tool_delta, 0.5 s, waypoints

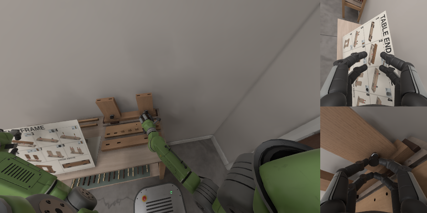R -109 618 461, -36 17 92, 61 79 9, 18, tips 18 -16 146, 18 18 146, -18 5 142, -18 -6 142. L -601 419 166, -61 71 35, -2 -46 89, 29, tips 18 23 147, 18 -23 147, -18 -23 147, -18 22 146. Base. Camera 1550, 0 75 66, 100 0 0

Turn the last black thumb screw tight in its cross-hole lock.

R502492500518500567485t501519492i500474489m500487493r500513493 L500500500500500500501t500500500i500500501m500501500r500500500 B500500500
